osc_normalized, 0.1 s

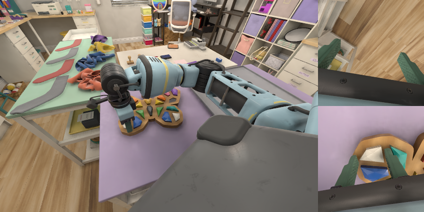R 493 -152 37, 1 2 -100, 97 -24 0, 51. L 414 336 286, 0 0 -100, 0 100 0, 110. Base. Head -43 46. Camera 198 -55 430, 51 -47 -72, -68 -73 0

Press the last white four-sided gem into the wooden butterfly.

[0.000, 0.000, 0.000, 0.000, 0.000, 0.000, -0.05, 0.000, 0.000, 0.000, 0.000, 0.000, 0.000, -1.00, 0.000, 0.000, 0.000, 0.000, 0.000]
